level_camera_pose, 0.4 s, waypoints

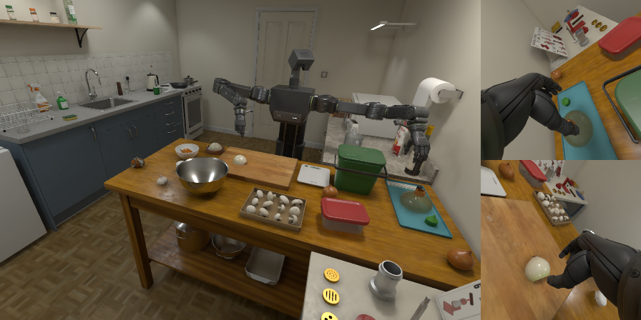R 28 499 1307, 0 100 -1, 7 -1 -100, 26, tips 13 13 105, 12 65 105, 5 36 62, -9 34 55, -18 32 50. L 794 443 951, -2 100 1, 11 0 99, 72, tips 13 3 104, 18 -82 105, 3 -82 105, -11 -82 102, -23 -81 89. Base. Camera 693, 2 46 89, 100 -3 0
R507625577500600499507499400026t500500500i500500500m500500500r500500500l500500500 L699611488498600501511500599072t500500500i500500500m500500500r500500500l500500500 B500500500

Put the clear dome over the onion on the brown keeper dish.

R507625577500600500507500400025r500500499 L719643478500600500459500591072i500499500r500501501l500499499
